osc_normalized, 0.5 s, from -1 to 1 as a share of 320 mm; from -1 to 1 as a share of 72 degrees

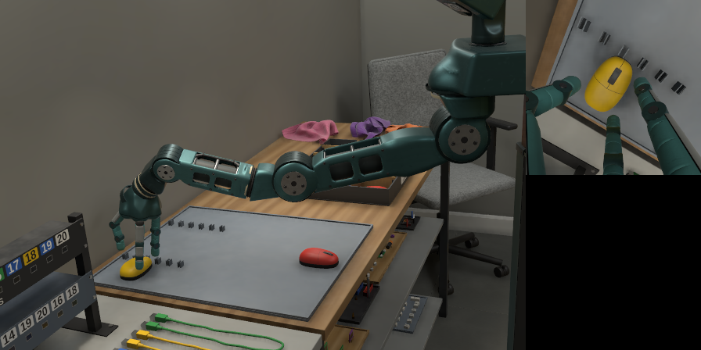R 777 -39 63, 16 -6 -99, -93 31 -17, 67, tips 0 -50 152, 33 19 164, -32 19 164. Base. Camera 346 1328 701, 9 -94 -32, -99 -8 -7

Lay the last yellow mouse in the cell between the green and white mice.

[-0.016, 0.007, -0.071, 0.003, 0.014, 0.000, 0.10, 0.000, 0.000, 0.000, 0.000, 0.000, 0.000, 0.000, 0.000, 0.000, 0.000, 0.000, 0.000]
